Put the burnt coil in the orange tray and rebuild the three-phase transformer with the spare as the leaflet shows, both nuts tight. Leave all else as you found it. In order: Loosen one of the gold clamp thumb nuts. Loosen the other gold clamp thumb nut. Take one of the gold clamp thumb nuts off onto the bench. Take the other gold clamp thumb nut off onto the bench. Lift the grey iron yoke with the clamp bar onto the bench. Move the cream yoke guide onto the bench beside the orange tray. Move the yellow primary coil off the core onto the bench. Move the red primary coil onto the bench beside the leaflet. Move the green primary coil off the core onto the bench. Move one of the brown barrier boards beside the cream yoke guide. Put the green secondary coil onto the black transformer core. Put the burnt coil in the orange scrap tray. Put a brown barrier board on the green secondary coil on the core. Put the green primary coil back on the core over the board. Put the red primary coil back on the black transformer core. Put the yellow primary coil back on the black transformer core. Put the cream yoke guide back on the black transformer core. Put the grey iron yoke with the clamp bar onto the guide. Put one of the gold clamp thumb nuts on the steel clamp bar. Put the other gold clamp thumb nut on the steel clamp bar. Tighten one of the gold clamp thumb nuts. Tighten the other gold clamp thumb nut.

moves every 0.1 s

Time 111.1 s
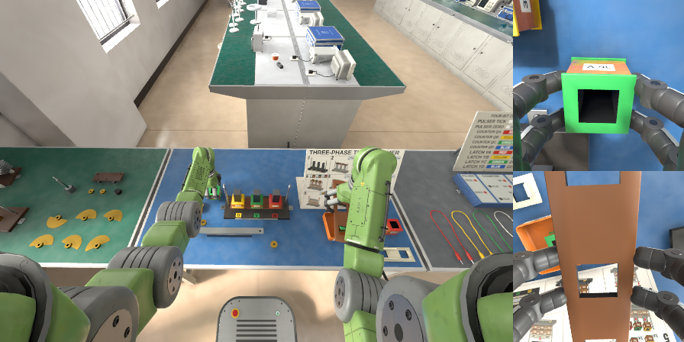C552 R574658328501600499402501520051t518465639i518533634m482533634r482466635e552617257 L448705377500600500501500600045t518530646i518469646m482469646r482530646e449621302 E500552

R472499510501481501500
R473499510500481501500
R473499510500482500500
R472499510501482500500
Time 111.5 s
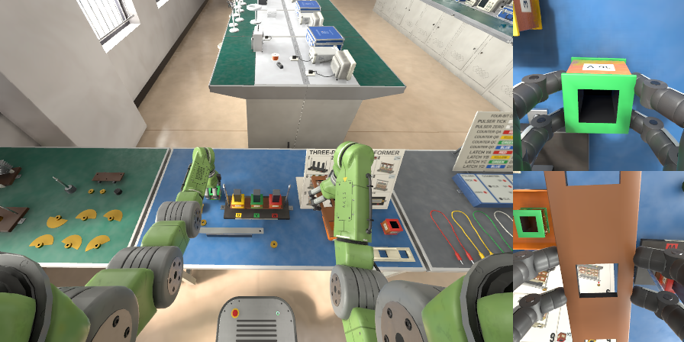C552 R562658333501600499400501492051t518465639i518533634m482533634r482466635e551616259 L448705377500600500501500600045t518530646i518469646m482469646r482530646e449621302 E500552

R472499510501481501500
R472499510500481501500
R473499510500482500500
R473499510500482500500
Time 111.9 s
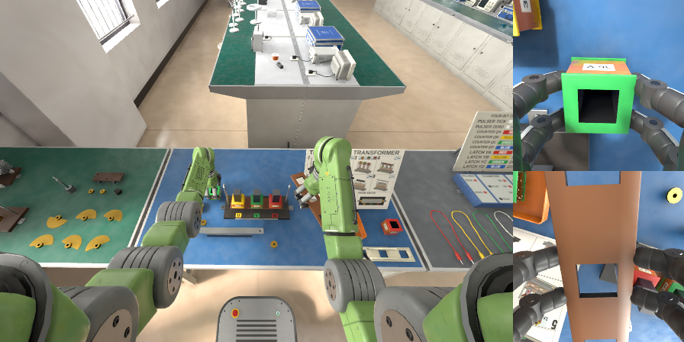C552 R549658338501600499407501464051t518465639i518533634m482533634r482466635e548615263 L448705377500600500501500600045t518530646i518469646m482469646r482530646e449621302 E500552

R472499510501481501500
R472499510501481501500
R472499510500482500500
R473499510500482500500
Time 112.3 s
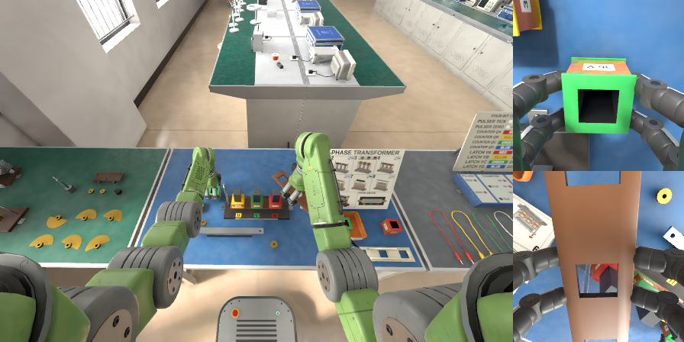C552 R537658343501600499421500439051t518465639i518533634m482533634r482466635e545614269 L448705377500600500501500600045t518530646i518469646m482469646r482530646e449621302 E500552

R473499510501481501500
R473499510501481501500
R472498510501481501500
R472498510500482500500
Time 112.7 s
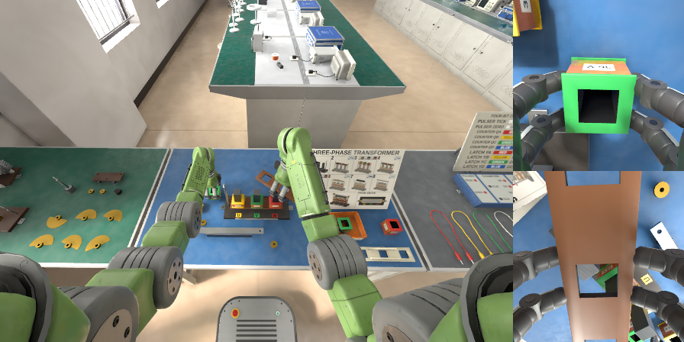C552 R525658348500600500442500419051t518465639i518533634m482533634r482466635e541612274 L448705376500600500501500600045t518530646i518469646m482469646r482530646e449621302 E500552

R473499510500482500500
R473499510501481501500
R473499510501481501500
R473499510501482501500
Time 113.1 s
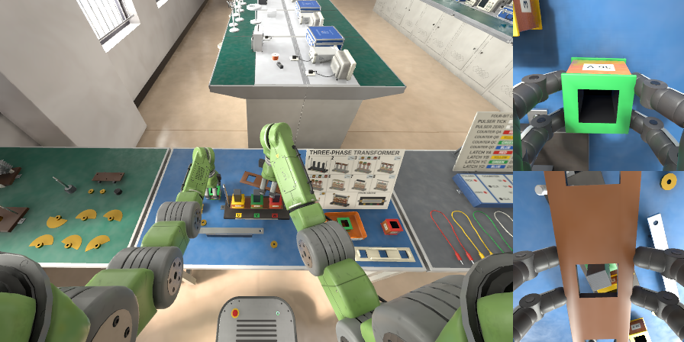C552 R515658353501600499464500407051t518465639i518533634m482533634r482466635e536610281 L448705376500600500501500600045t518530646i518469646m482469646r482530646e449621302 E500552

R473499510501482501500
R474501509500482500500e487490514 Le500499502
R479514507500486500500e489500511
R486529505501490501500
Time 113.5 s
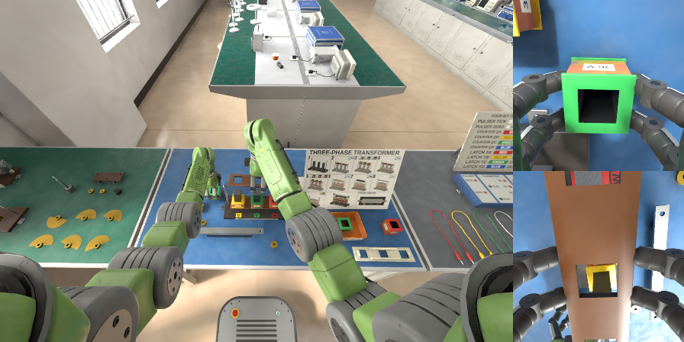C552 R502660358501600499492499400051t518465639i518533634m482533634r482466635e530607287 L448705376500600500501500600045t518530646i518469646m482469646r482530646e449622301 E500552

R494536502501495501500
R499533500
R501525498
R502516498
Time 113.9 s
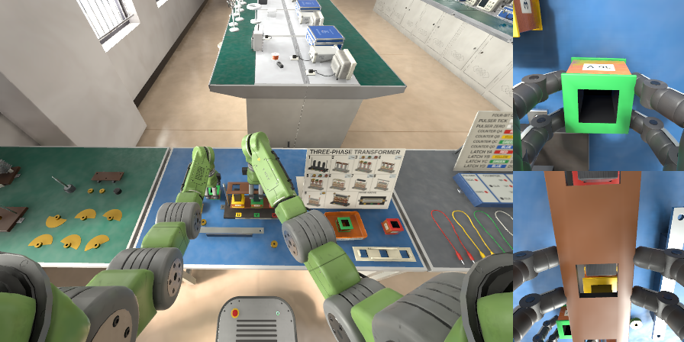C552 R500674359501600499496499400051t518465639i518533634m482533634r482466635e529613287 L448704376500600500501500600045t518530646i518469646m482469646r482530646e449622301 E500552

R502509498
R501505499
hold
hold
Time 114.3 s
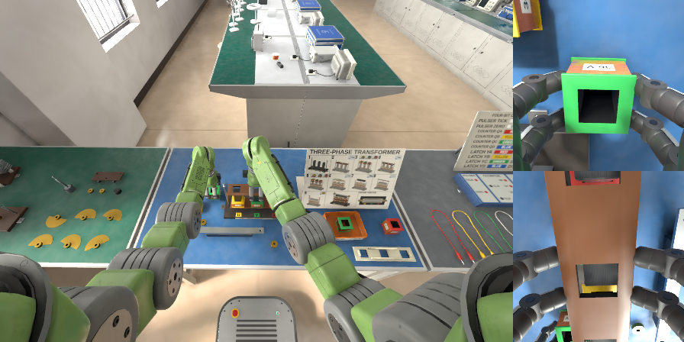C552 R500676359500600500496500400051t518465639i518533634m482533634r482466635e529614287 L448704376500600500501500600045t518530646i518469646m482469646r482530646e449622301 E500552

R501499498
hold
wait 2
R502499499
L502498499
